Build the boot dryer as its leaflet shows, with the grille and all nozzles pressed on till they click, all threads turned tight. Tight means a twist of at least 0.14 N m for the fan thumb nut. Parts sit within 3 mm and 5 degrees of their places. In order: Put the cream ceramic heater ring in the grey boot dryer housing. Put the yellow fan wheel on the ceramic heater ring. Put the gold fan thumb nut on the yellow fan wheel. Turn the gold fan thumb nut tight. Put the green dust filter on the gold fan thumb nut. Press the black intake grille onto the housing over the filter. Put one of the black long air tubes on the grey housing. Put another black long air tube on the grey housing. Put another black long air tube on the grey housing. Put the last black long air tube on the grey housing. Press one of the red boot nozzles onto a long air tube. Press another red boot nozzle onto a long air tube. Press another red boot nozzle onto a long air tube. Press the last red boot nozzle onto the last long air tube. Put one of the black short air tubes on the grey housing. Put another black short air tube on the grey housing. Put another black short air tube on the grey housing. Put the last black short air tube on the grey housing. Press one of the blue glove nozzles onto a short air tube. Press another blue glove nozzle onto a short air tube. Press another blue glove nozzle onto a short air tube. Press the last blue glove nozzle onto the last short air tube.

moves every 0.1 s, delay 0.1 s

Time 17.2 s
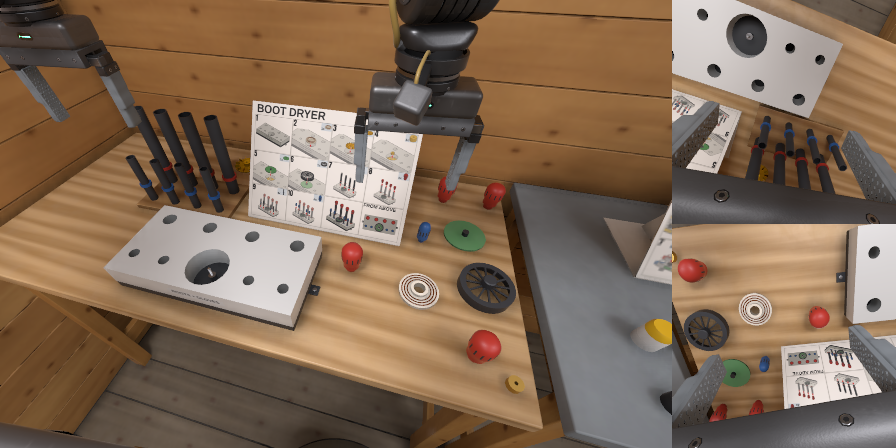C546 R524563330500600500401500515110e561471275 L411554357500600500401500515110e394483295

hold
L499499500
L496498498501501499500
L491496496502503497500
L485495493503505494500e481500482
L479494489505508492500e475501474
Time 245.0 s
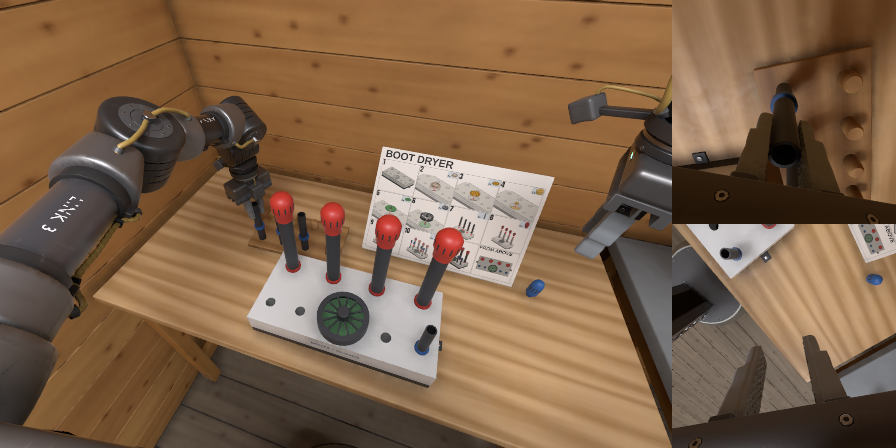C546 R580571310501600500566500575034e625491267 L445645399500600500567500575021e432555341

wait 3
L500492500
L500482499
L499472497
L498469490
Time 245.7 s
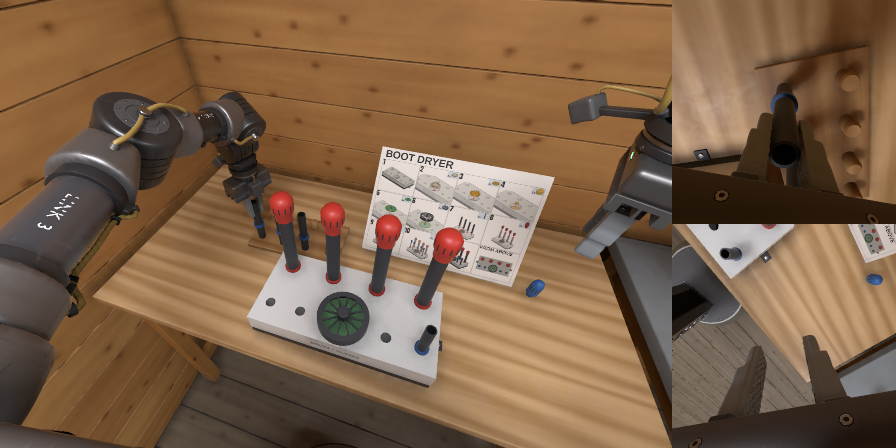C546 R580571310501600500566500575034e625491267 L445642399500600500567500575021e431552341

L495473474
L493480458
L491486450501503498500e437479482
L492489448502507496500
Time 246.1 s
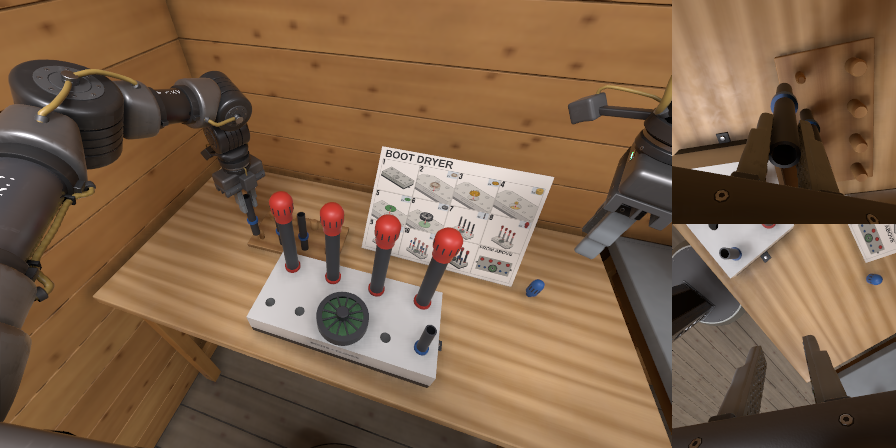C546 R580571310500600500566500575034e624491267 L443632389500600501567500575021e415542338

L493492446503509495500
L497494446503510494500
L508495448502510494500
L520495451502510494500
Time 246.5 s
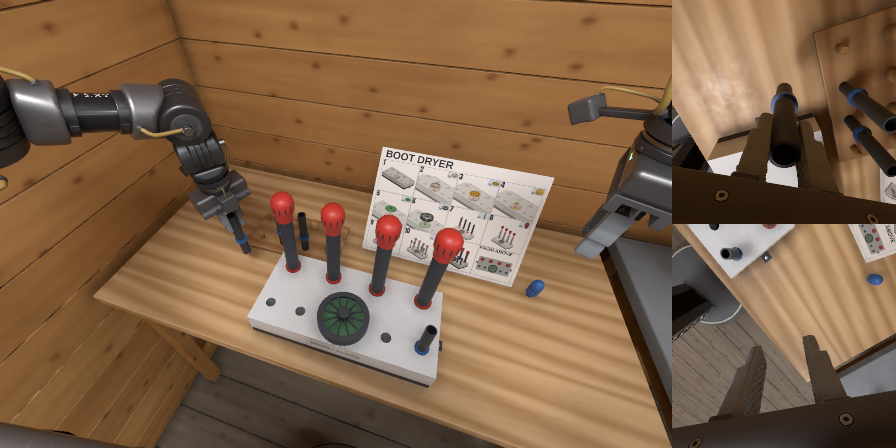C546 R580571310501600500566500575034e625491267 L441628369506600505574492567021e392538329

R500500500 L527495453502510495500e490497493
L530496454502509495500e497497497
L529498457e503497502
L525500462e511499507
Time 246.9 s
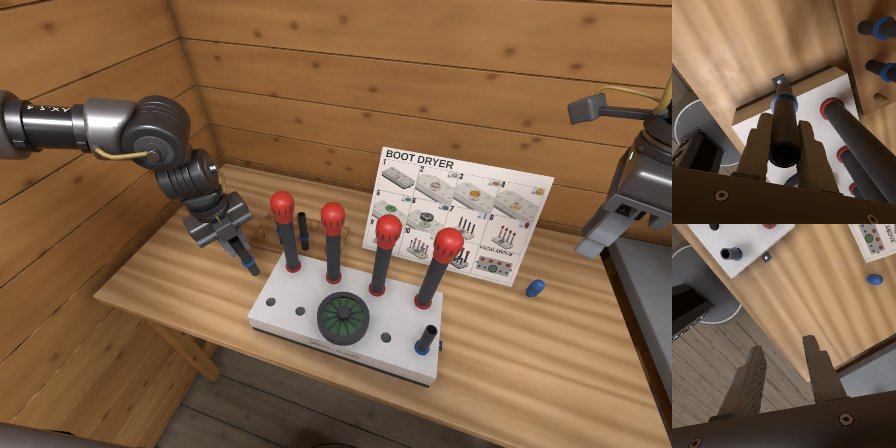C546 R580571310501600500566500575034e625491267 L450626349514599508582484556021e386537325

L520503469e512499508
L515506477
L508509486
L503509495
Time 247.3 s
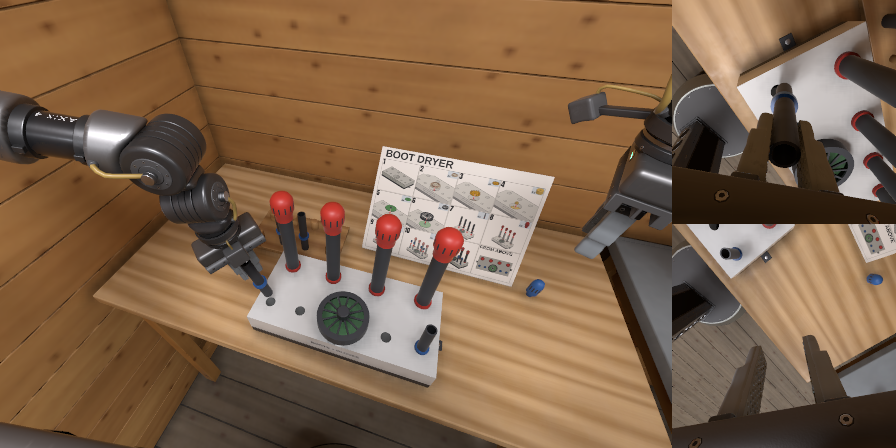C546 R580571310501600500566500575034e624491267 L458626336515599508582483555021e391537328

L500507499
hold
hold
hold
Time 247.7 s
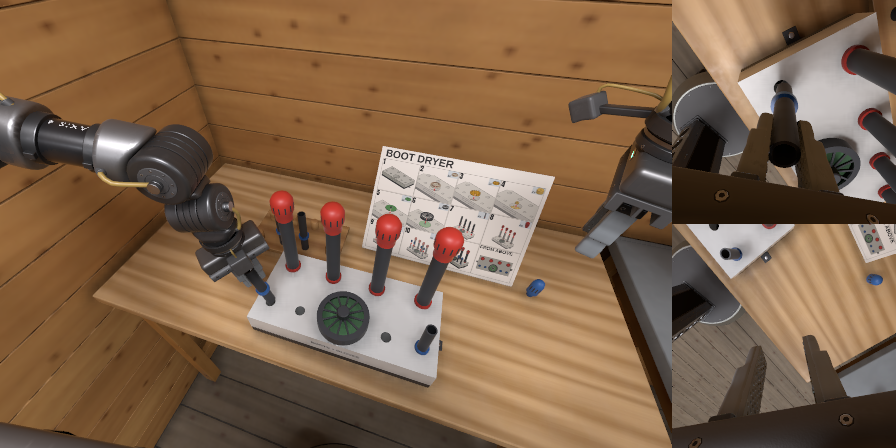C546 R580571310501600500566499575034e625491267 L459629335515599507582483555021e392538329

L500502500
L500505500501501499500
L500506499
L499504499
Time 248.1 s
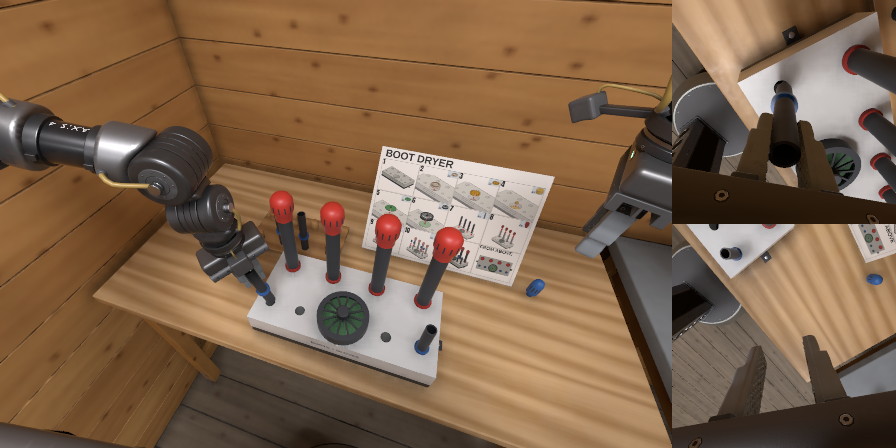C546 R580571310501600500566500575034e624491267 L459630335516598507582483554021e391539329

L497502499
L496501498499500501500
L500501500498500504500
L505501502497500507500
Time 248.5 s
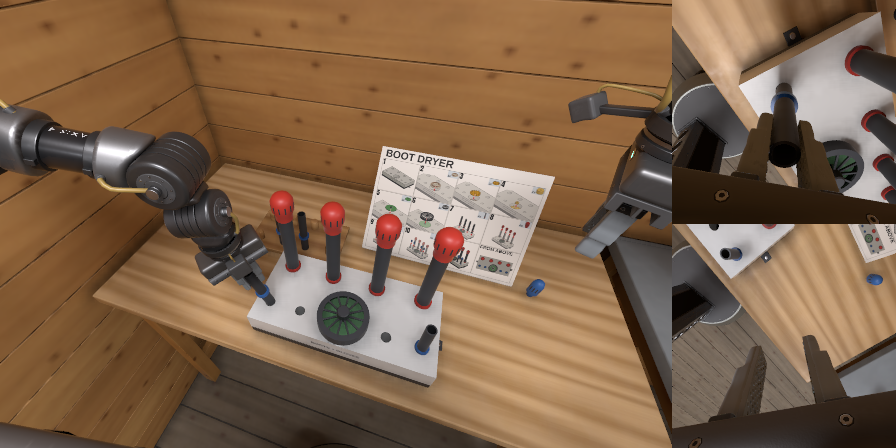C546 R580571310501600500566500575034e624491267 L458631334516598507582482554021e390540328

L508502504495500509500
L508502504495500509500
L507503504496500508500
L506506503498500505500
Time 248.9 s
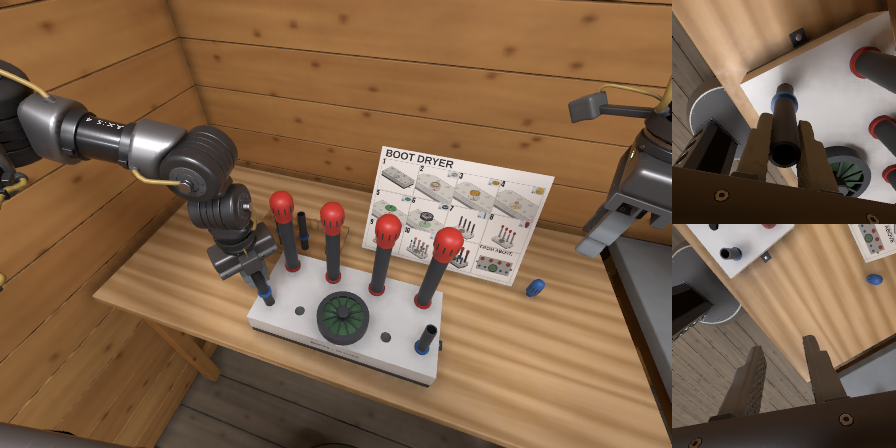C546 R580571310501600500566500575034e624491267 L460632336505600502584495554021e401538333

L503513501
L501520500500500501500
L500522500
L500520500
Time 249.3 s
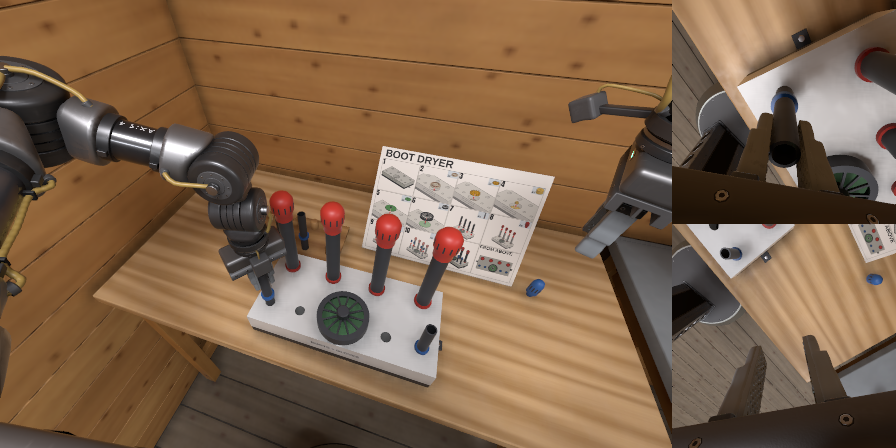C546 R580571310501600500566499575034e624491267 L462637337500600500584500555021e407541336

L500514500
L500509500
L500504500
hold
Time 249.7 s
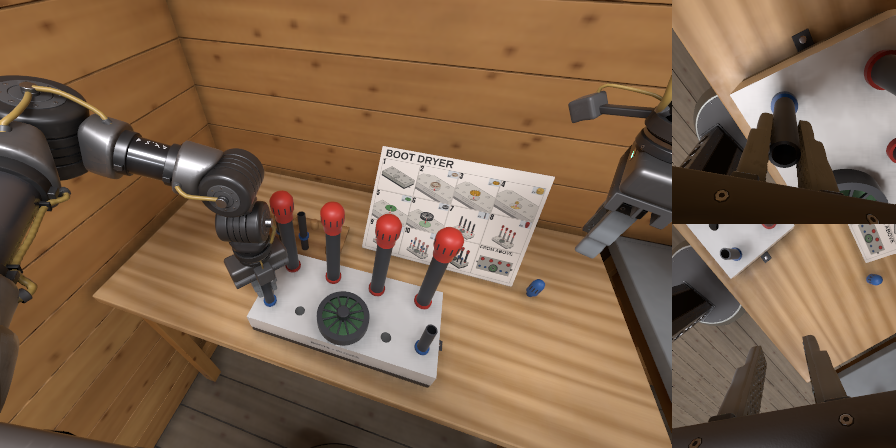C546 R580571310501600500566500575034e624491267 L462643336500600500584500554021e408546337

hold
hold
L500500500500500500513
hold
hold
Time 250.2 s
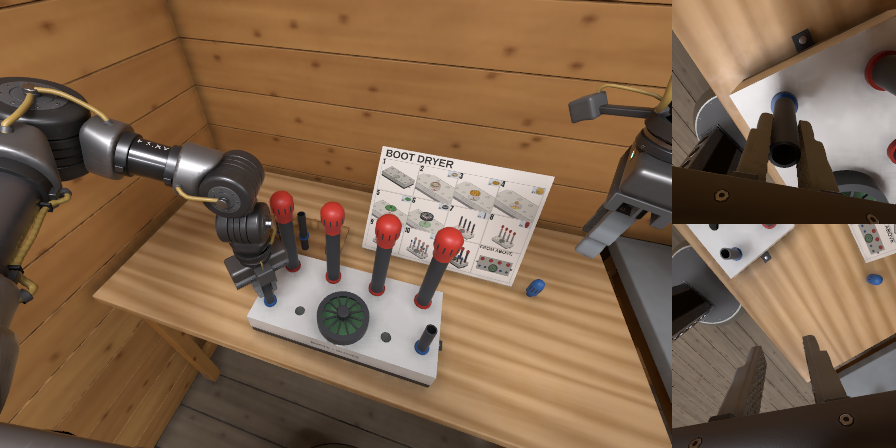C546 R580571310501600500566500575034e624491267 L462644337500600500584500554021e408546337

hold
hold
hold
L500495500
L500487500e499487499
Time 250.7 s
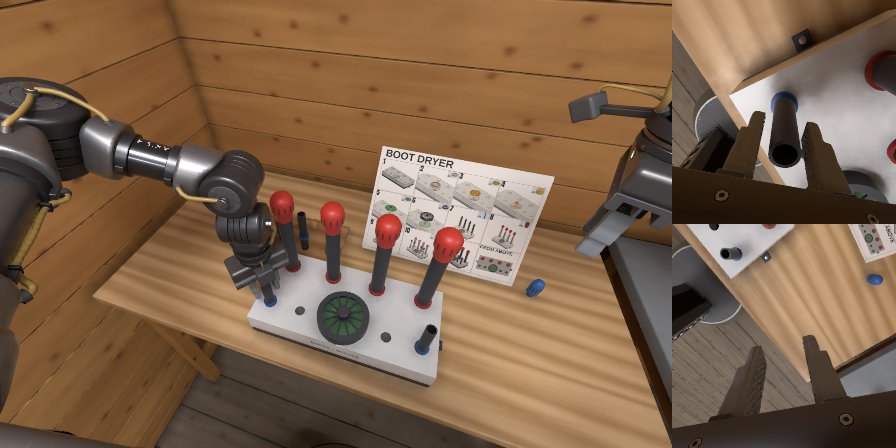C546 R580571310501600500566500575034e624491267 L462644337500600500584500554034e408547337

L500475500e498479497
L500465500e496474496
L499457501e493468493
L498450505e493460490
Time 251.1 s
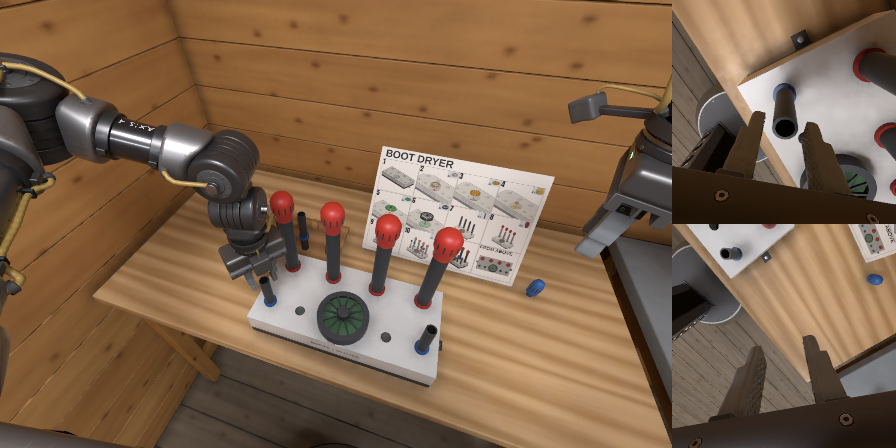C546 R580571310501600500566500575034e624492267 L462633337500600500584500555034e407540336

L494450511500500500506e492458486
L490452521e491462485
L485463533e493467486
L480479543e496480491
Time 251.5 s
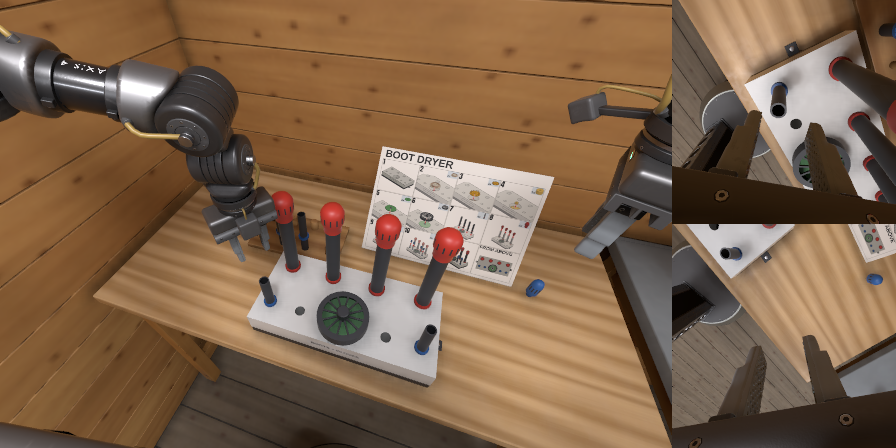C546 R580571310501600500566500575034e624491267 L459613343501600501584499555040e404524331

L479494549e499494497
L479506550
L488513552
L502517551
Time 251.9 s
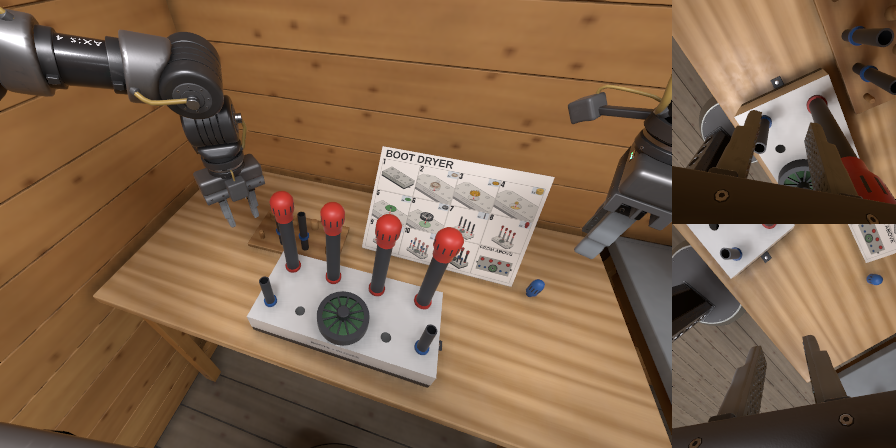C546 R580571310501600500566499575034e625491267 L451611362501600500584499555040e403520329

L515520550
L521523548
L521525545
L518527539
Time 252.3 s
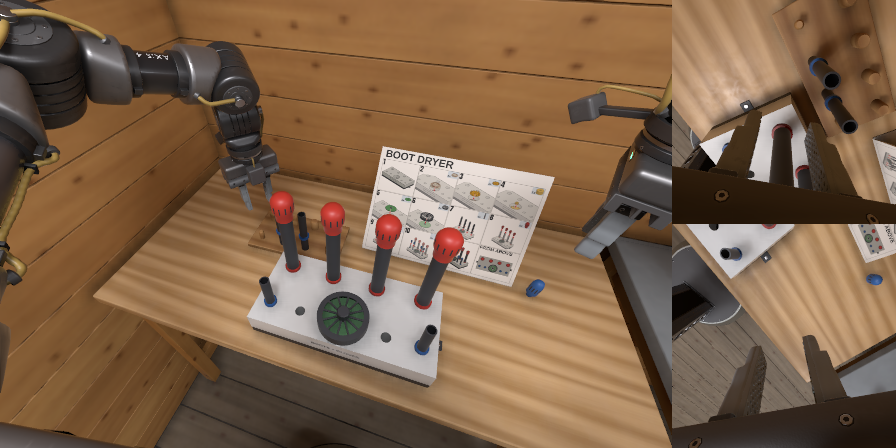C546 R580571310501600500566499575034e624491267 L457619382501600500584500555040e417527336

L513528530
L509528519
L505524510
L502518503
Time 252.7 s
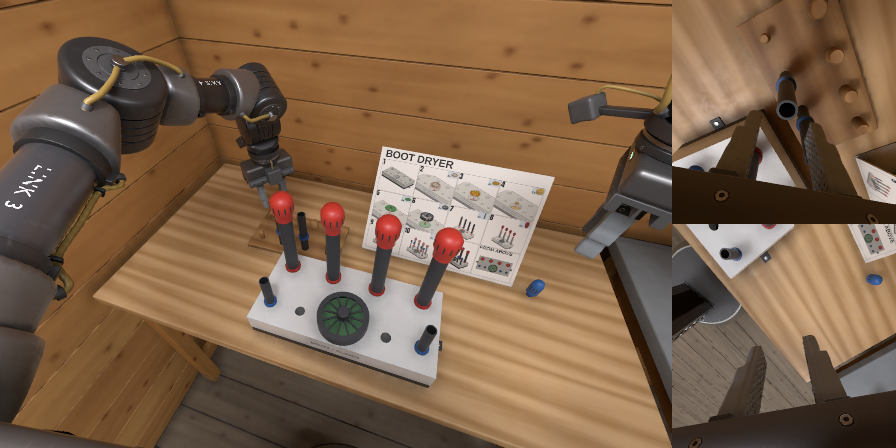C546 R580571310501600500566499575034e624491267 L461629393500600500584500554040e434538340

L501511500
L500505500
hold
hold
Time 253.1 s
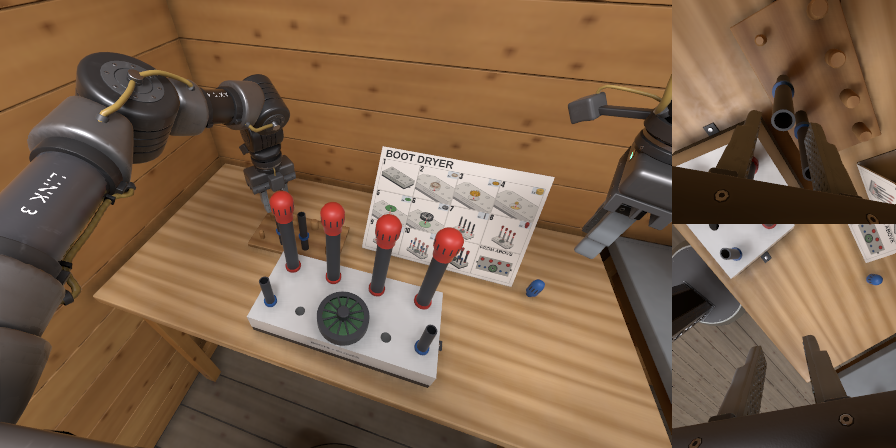C546 R580571310501600500566499575034e624491267 L462633394500600500584500555040e435542340

hold
L500509499
L500519499
L500528500
L500527501
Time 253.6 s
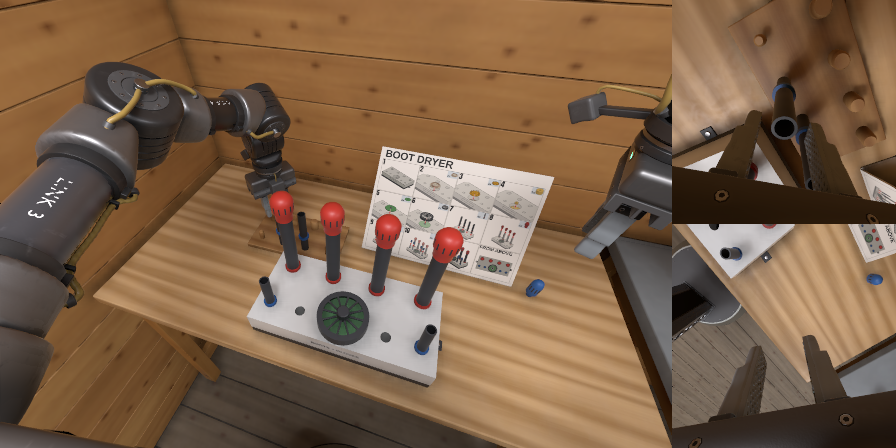C546 R580571310501600500566500575034e624491267 L462638394500600500584500555040e435545341

L500520500
L500510500
hold
hold
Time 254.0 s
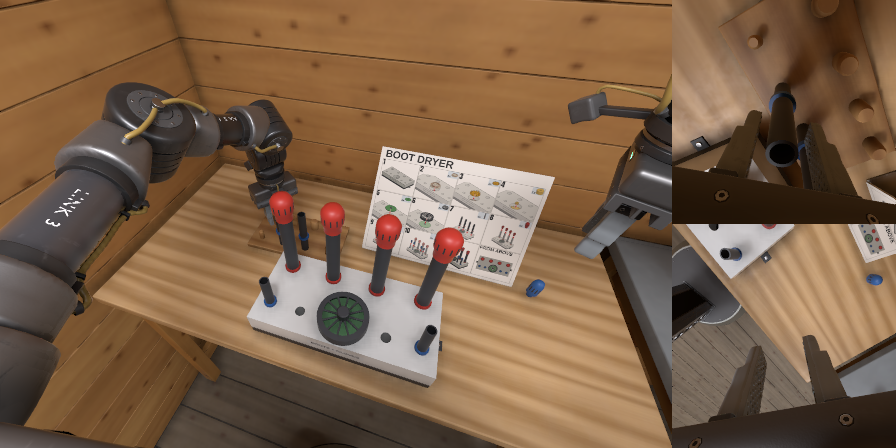C546 R580571310501600500566500575034e624491267 L462645394500600500584500555040e437551341

hold
L500500500500499500460
hold
hold
hold
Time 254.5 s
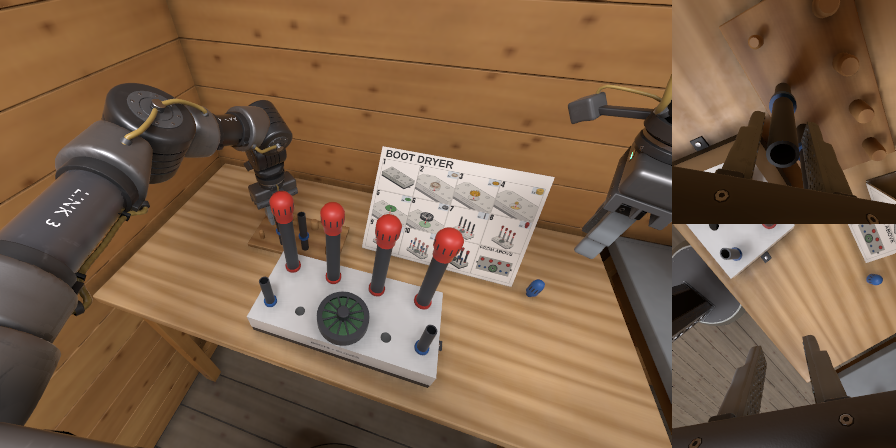C546 R580571310501600500566500575034e624491267 L462645394500600500583500555027e437551341

hold
hold
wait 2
L500491500
L500480500
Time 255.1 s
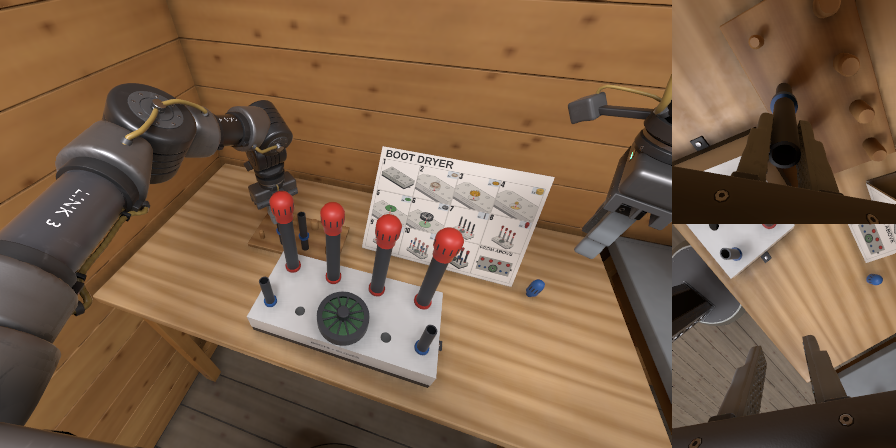C546 R580571310501600500566500575034e624491267 L462645394500600500583500555020e437551341

L499467499
L499460496
L495454488501500501500
L491453478502500502500
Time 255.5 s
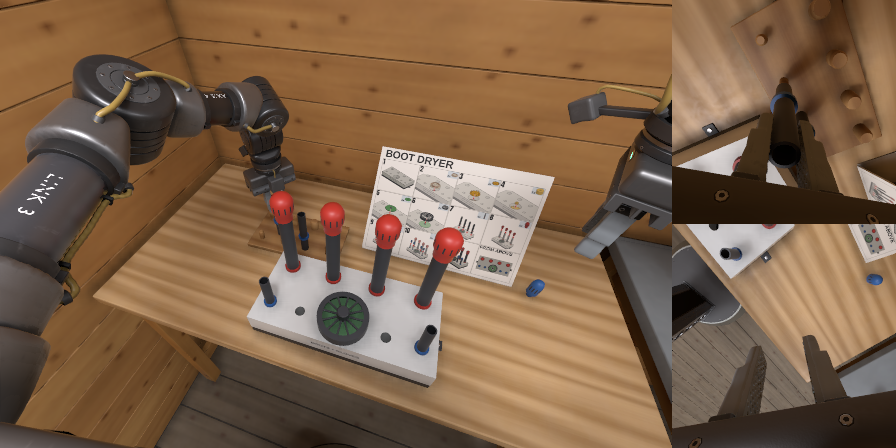C546 R580571310501600500566500575034e624491267 L461632393500600501583499555020e434543340

L486457467
L484464458502500501500
L481472453
L481478450501500501500
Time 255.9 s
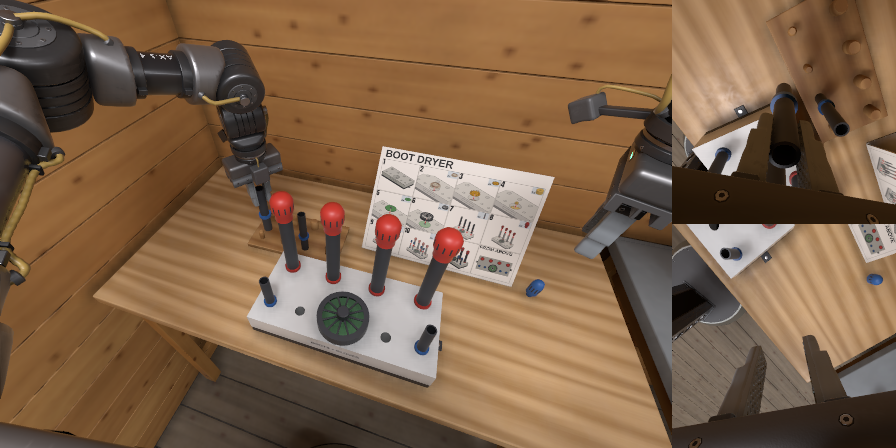C546 R580571310501600500566500575034e624491267 L456616379498600505583499555020e418528336

L481484448501500501500e461479480
L485487447502500501500e469475479
L497487446501500501500e482478483
L512488448501500502500e499483492
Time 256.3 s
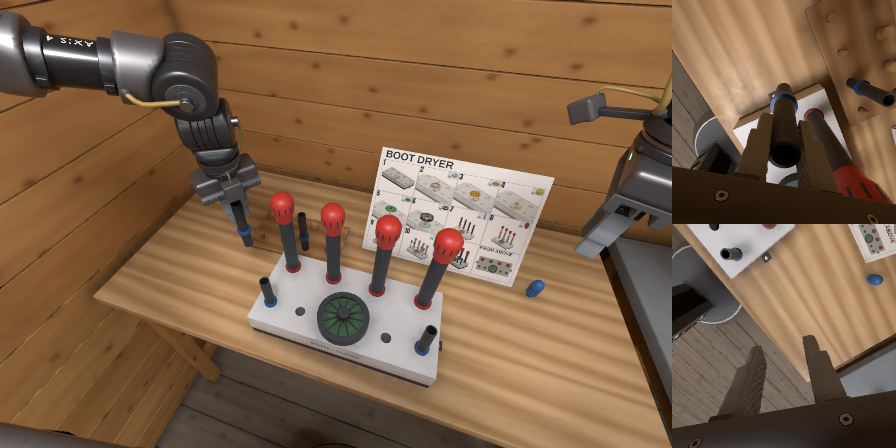C546 R580571310501600500566500575034e625491267 L449609358497600508583498555020e402520328

L529490456501500502500e520485501
L542493463501500502500e536485508
L548499467501500501500e546489511
L549505468501500501500
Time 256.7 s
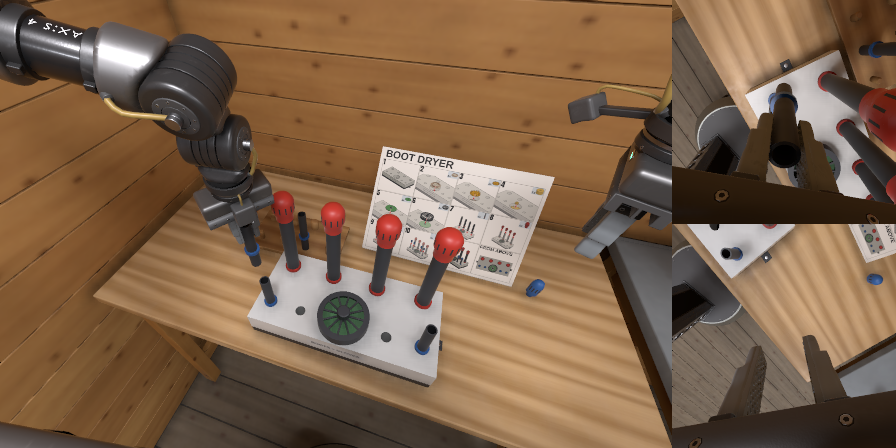C546 R580571310501600500566499575034e625491267 L461605341495599511583498555020e407513327

L544517469501500501500
L538527473502500501500
L528536480
L518540488502501500500
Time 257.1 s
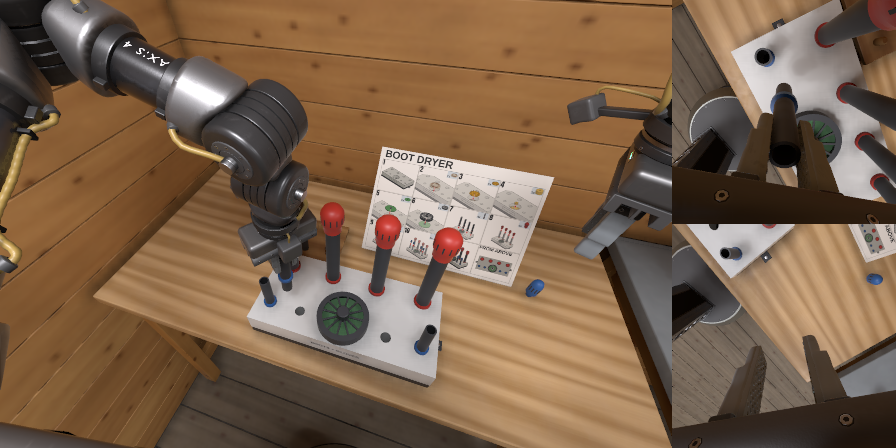C546 R580571310501600500566499575034e624491267 L478613330493599514583498555020e429514333

L509537494
L503531497501500500500e517521506
L500522499e509515504
L500514500e504511503
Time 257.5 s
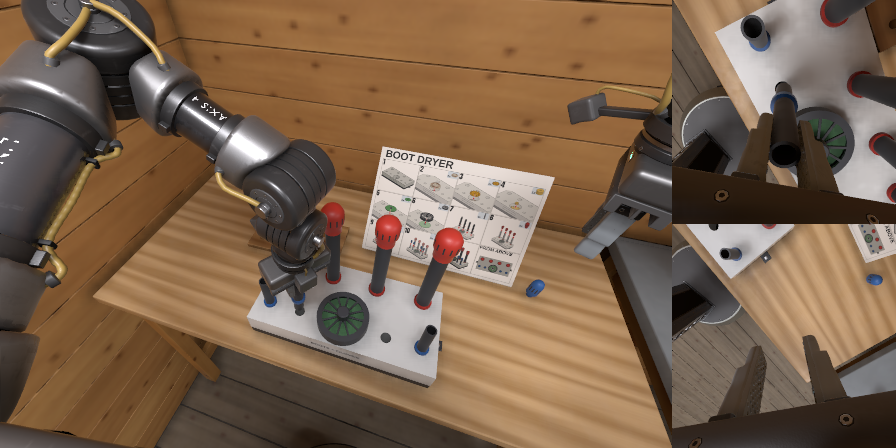C546 R580571310501600500566500575034e624491267 L482627327493599515584498555020e440525337

L500506500e502506501
Le501502500
hold
hold
L499502499
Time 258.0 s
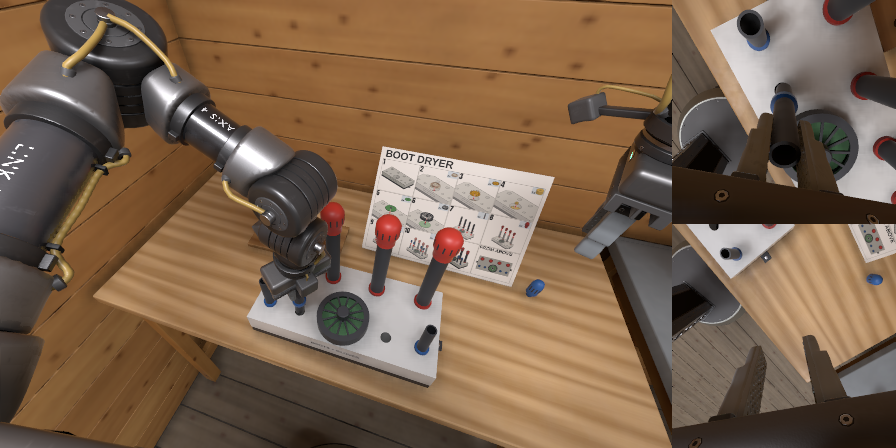C546 R580571310501600500566500575034e624491267 L482630327493599515584498555020e441528337

L499505499501500501500
L499506499
L500504499
L501502498
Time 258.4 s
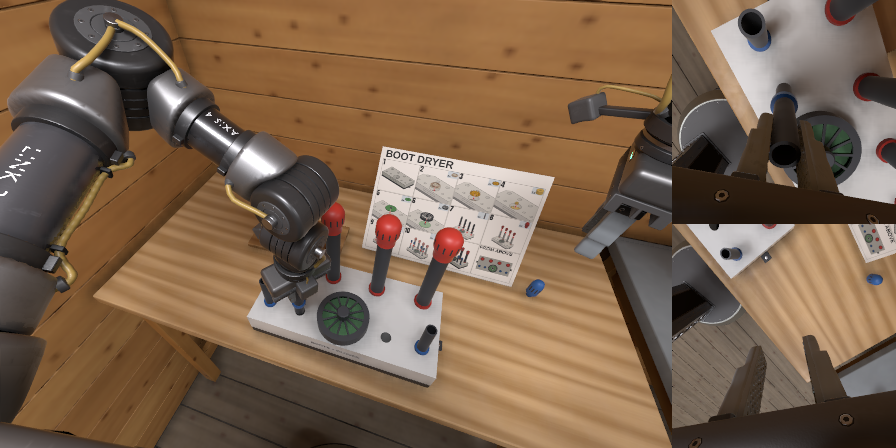C546 R580571310501600500566500575034e625491267 L482631327492598516584498555020e442529338

L502501497499501499500
L500500500496501498500
L497500504493500497500
L496501507491500495500
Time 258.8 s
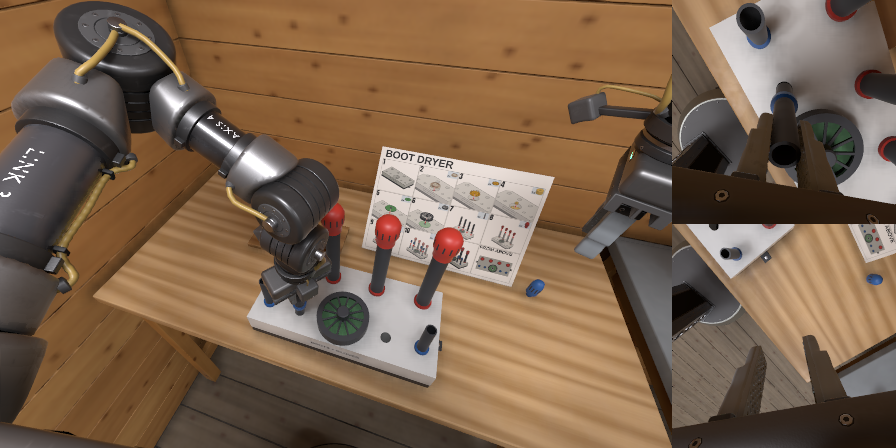C546 R580571310501600500566500575034e624491267 L482632327493599515584498554021e441530338

L495503508491500495500
L495504507493500496500
L496506506495500497500
L498513503
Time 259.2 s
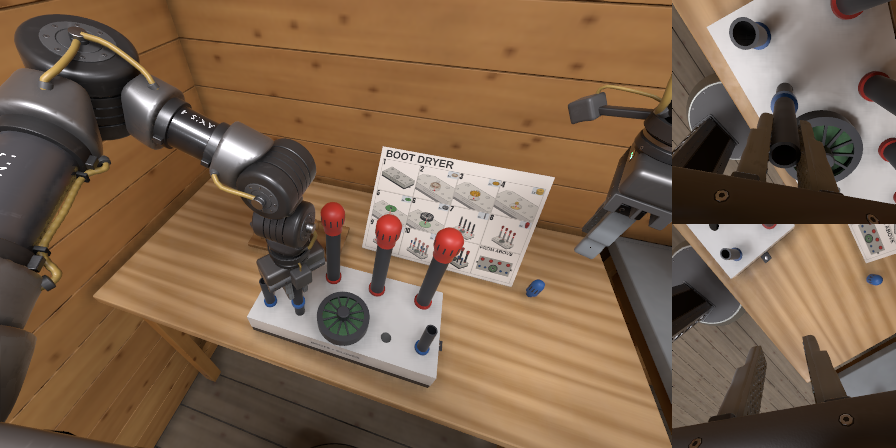C546 R580571310501600500566500575034e625491267 L480633329499600503584499554020e430533339

L499520501
L500522500
L500520501
L499515500
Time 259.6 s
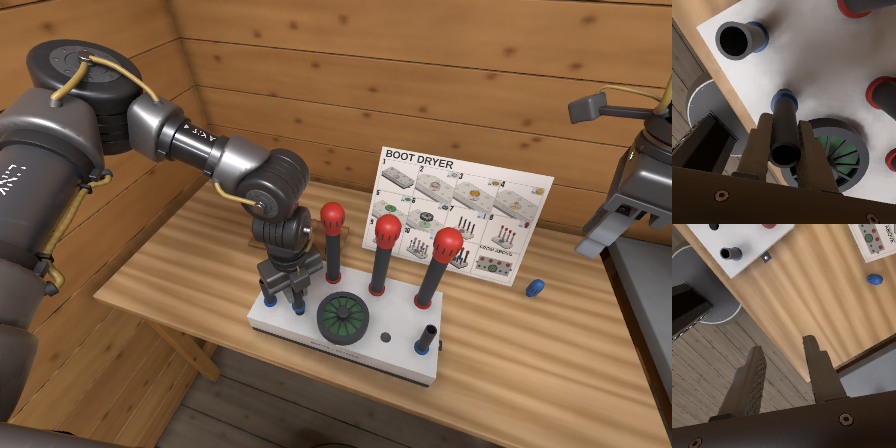C546 R580571310501600500566500575034e624491267 L480640330501600500584499554020e428539340

L499509500
hold
hold
hold
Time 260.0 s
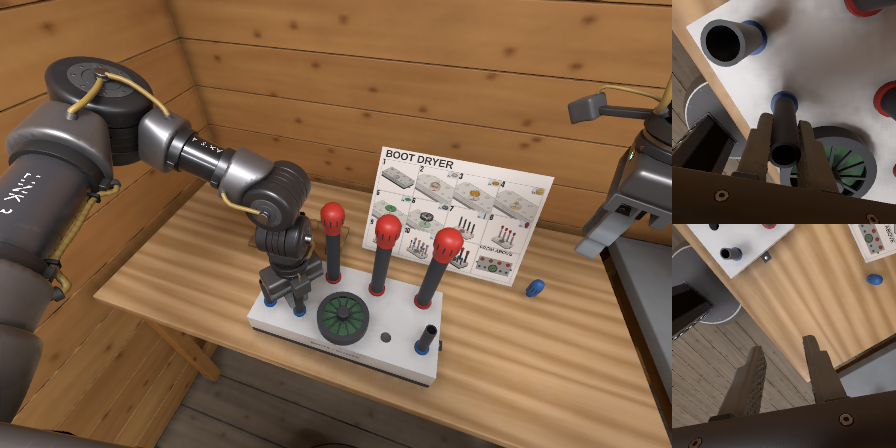C546 R580571310501600500566499575034e624491267 L480644330501600500584499554020e428543340

L500501500500500501513
hold
hold
hold
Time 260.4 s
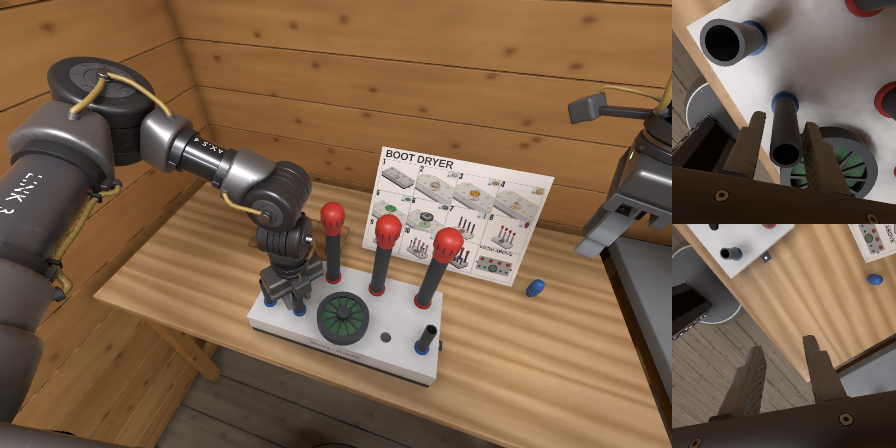C546 R580571310501600500566500575034e624491267 L480644330500600500584500555033e429543340

L500495500
L500486500
L500475500
L500466500e495471495
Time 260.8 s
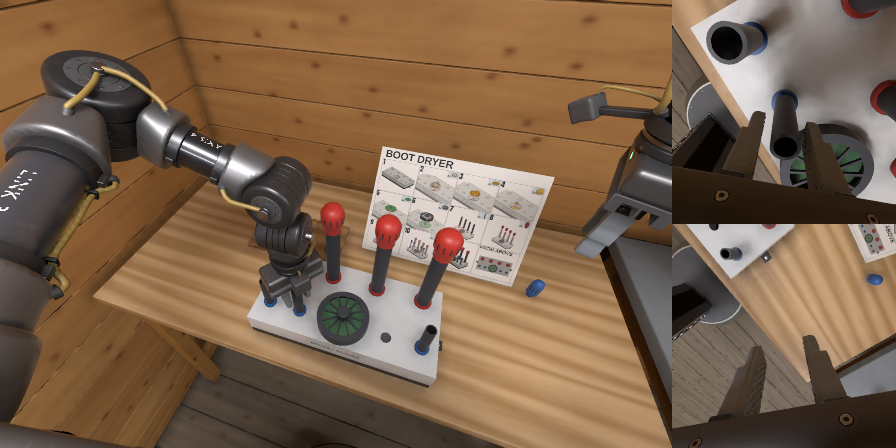C546 R580571310501600500566500575034e624491267 L480641330500600500584500554033e429541340

L500457501e495463492
L500451503500502500500
L500448507500503500500
L499447513499504500500
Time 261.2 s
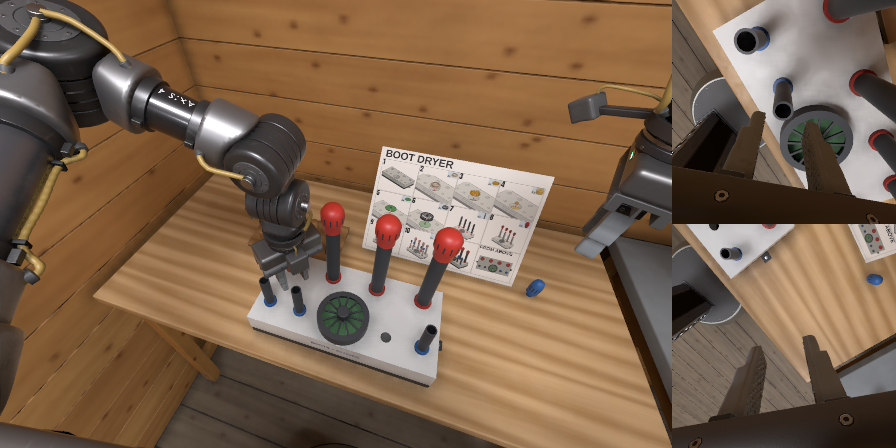C546 R580571310501600500566500575034e624491267 L480623331500600501585499553033e426527337

L499450521499504500506
L499453528500504500500
L499458535500503501500e500473488
L499463540500503501500e505477490
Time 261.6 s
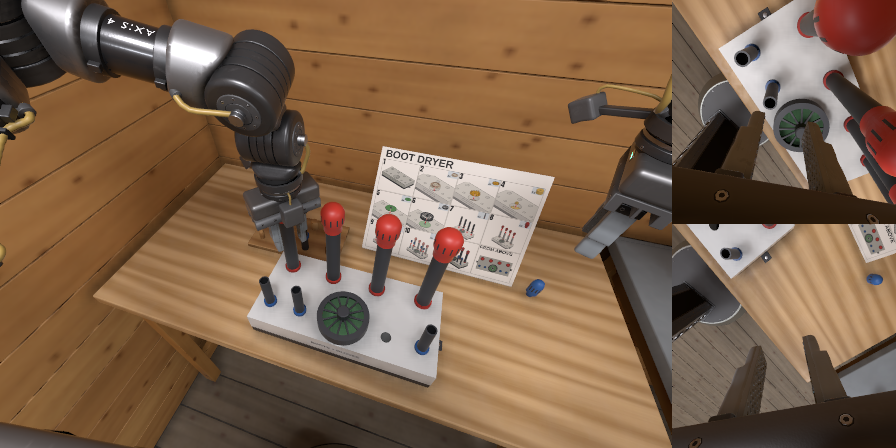C546 R580571310501600500566499575034e625491267 L480603341500600500587499548039e422514332

L499469545500504500500e510483493
L499475549500504500500
L498482552500503500500
L498488553501503500500
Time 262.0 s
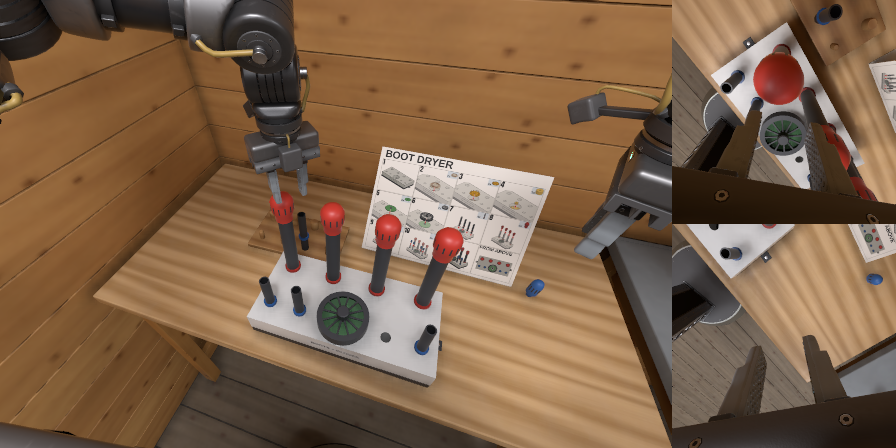C546 R580571310501600500566499575034e624491267 L479591359500600500590500544039e426507329

L498501551501504500500
L498517548501504501500
L498534540501503501500
L499546530501503500500
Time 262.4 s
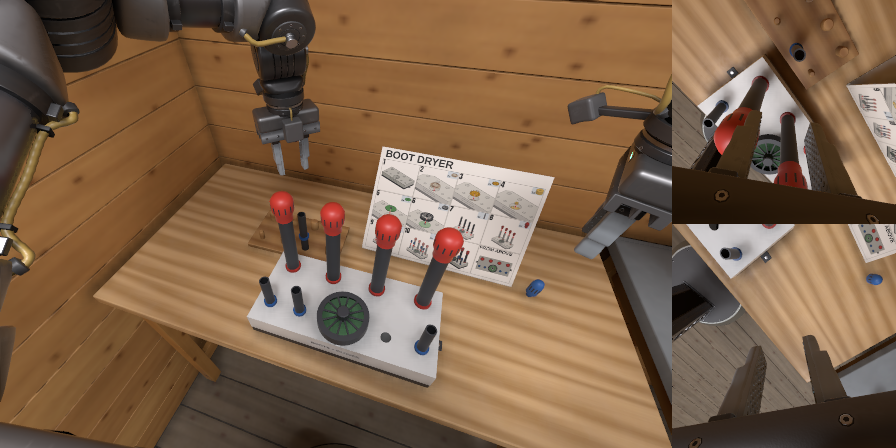C546 R580571310501600500566499575034e624491267 L479593379500600500592500539039e438510331

L499553520501504500500
L498556513501504500500
L499554508501503500500
L500551504501503500500
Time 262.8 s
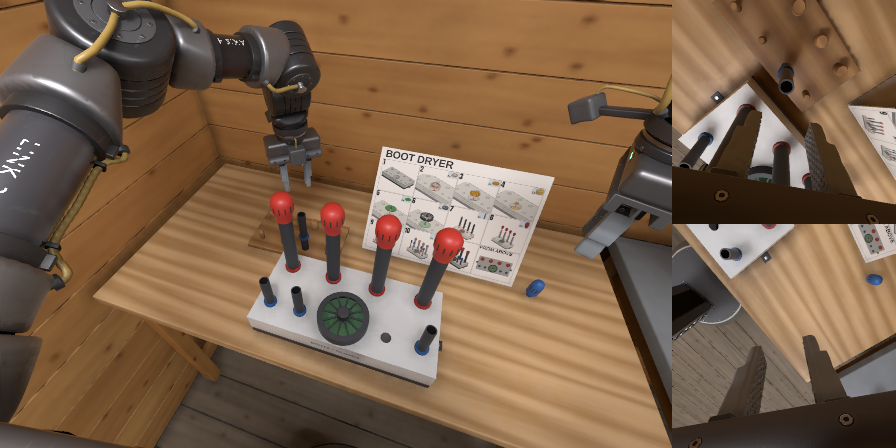C546 R580571310501600500566499575034e624491267 L478613387500600500594500535039e443524336

L500543502
L500534501500502500500
L500525501
L500518500e500518503
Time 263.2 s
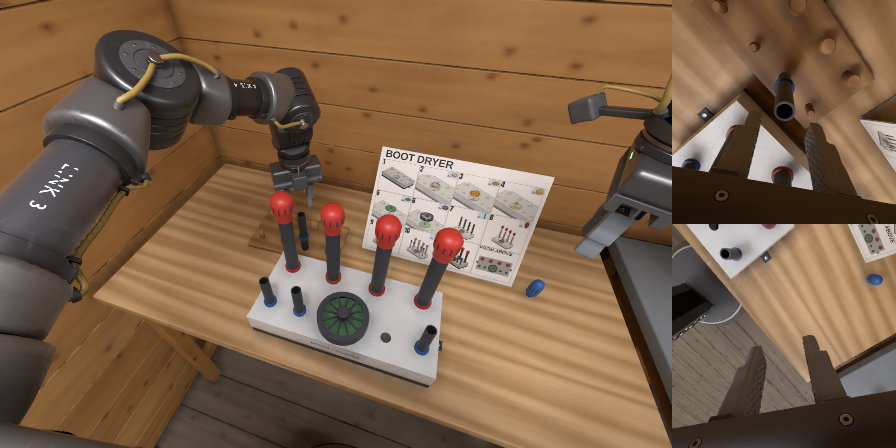C546 R580571310501600500566500575034e624491267 L478630388500600500595500532039e444536339

L499510500501500500500
hold
hold
hold
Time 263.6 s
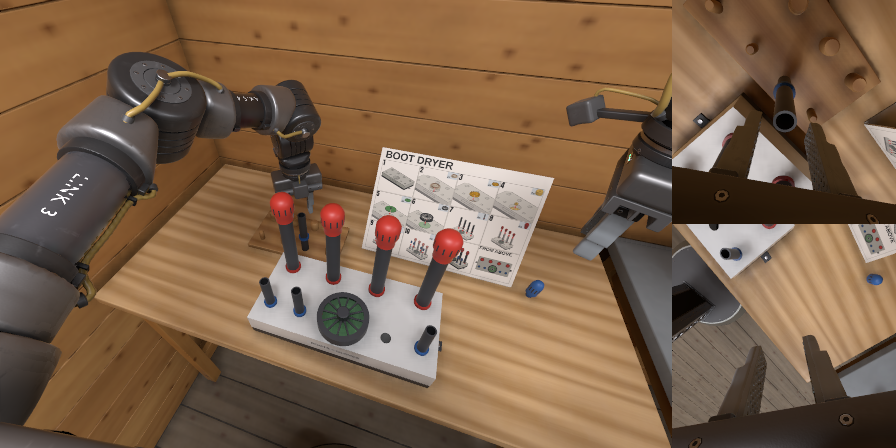C546 R580572310501600500566500575034e625492267 L478634388500600500595500531039e444542340

hold
hold
L501510500
L501521500
L501528500
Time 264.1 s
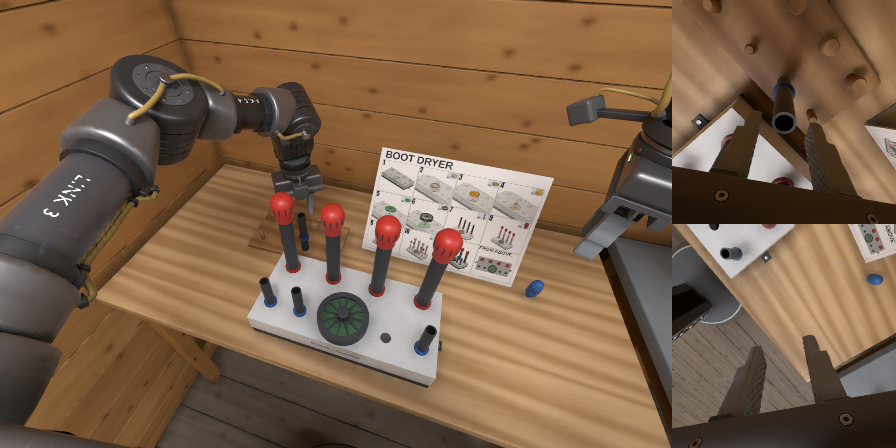C546 R580572310501600500566499575034e625492267 L478636388500600500595500531039e445543340

L500527501
L500519500
L500511500
L500503500500500500500
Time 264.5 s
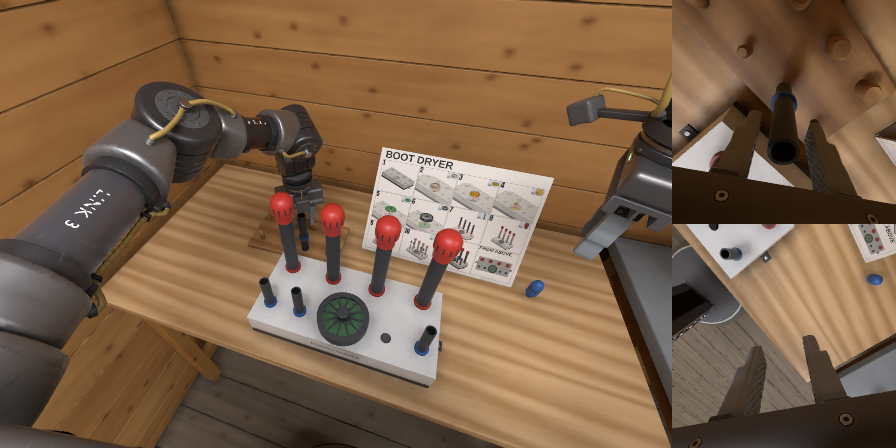C546 R580572310501600500566500575034e625492267 L478646388500600500595500531039e446550340

hold
hold
L500500500500500500460
hold
hold
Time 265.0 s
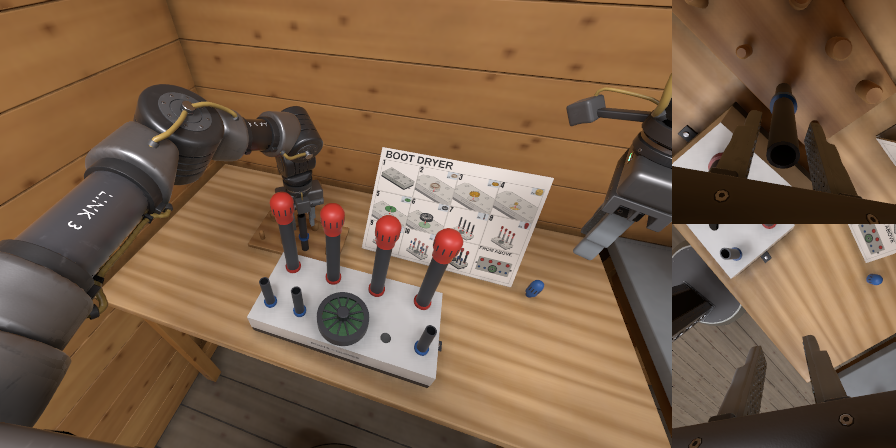C546 R580572310501600500566500575034e625492267 L478646388500600500595500531039e447551340

hold
hold
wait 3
L500490500
L500480500
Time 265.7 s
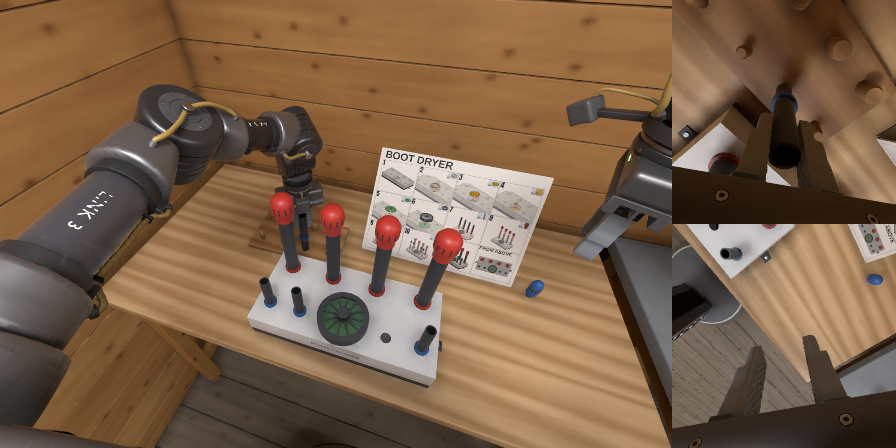C546 R580572310501600500566500575034e625492267 L478646388500600500595500531021e447551340

L500468500
L500460499
L500450499
L500445498
